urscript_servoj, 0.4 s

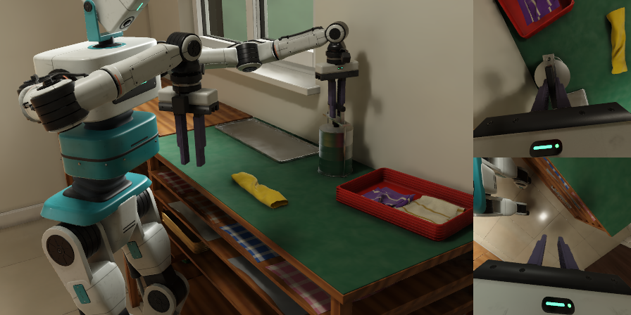R joints 102 41 -82 110 -76 102 -19, 402 -161 262, -1 0 -100, 100 1 -1, 29. L joints 82 46 -56 48 67 -106 -51, 567 486 201, 0 0 -100, -75 -66 0, 15. Torso joints 379. Base. Camera 1006 -1166 702, -41 84 -35, 91 42 -5
servoj([1.7760, 0.7241, -1.4300, 1.9285, -1.3222, 1.7772, -0.3374]) # right
rq_move(196) # right
servoj([1.4321, 0.8050, -0.9834, 0.8447, 1.1616, -1.8546, -0.8927]) # left
rq_move(224) # left
set_torso([0.379])
set_base([0.000, 0.000, 0.0000])

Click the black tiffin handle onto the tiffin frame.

servoj([1.7755, 0.7268, -1.4298, 1.9317, -1.3226, 1.7761, -0.3369]) # right
servoj([1.4528, 0.8016, -0.9812, 0.8380, 1.1573, -1.8711, -0.8961]) # left
rq_move(254) # left
set_base([0.000, 0.000, -0.0002])
